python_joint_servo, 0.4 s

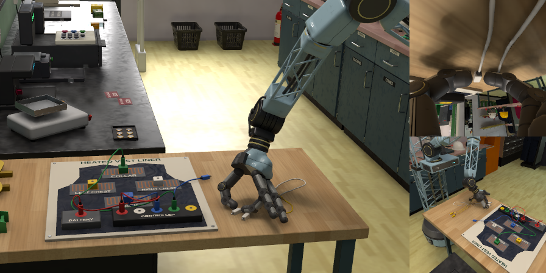R joints -19 56 -34 114 -74 -53 -44, 736 30 867, 38 42 -82, -66 75 9, 16, tips 0 -20 156, 30 126 155, 0 19 159, -30 125 157. Torso joints 591. Base. Camera 1180 1562 1701, -20 -91 -36, -98 20 4
arm.servo_j([-0.337, 0.981, -0.599, 1.995, -1.293, -0.927, -0.763])
arm.gripper.move(0.016)
arm.move_thumb(0.000, -0.020, 0.156)
arm.move_index(0.030, 0.126, 0.155)
arm.move_middle(0.000, 0.019, 0.159)
arm.move_ring(-0.030, 0.125, 0.157)
torso.move(0.591)
base.move(0.000, 0.000, 0.000)

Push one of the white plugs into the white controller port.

arm.servo_j([-0.337, 0.987, -0.595, 1.992, -1.287, -0.927, -0.765])
arm.gripper.move(0.009)
arm.move_thumb(0.000, -0.017, 0.158)
arm.move_index(0.030, 0.125, 0.157)
arm.move_middle(0.000, 0.014, 0.160)
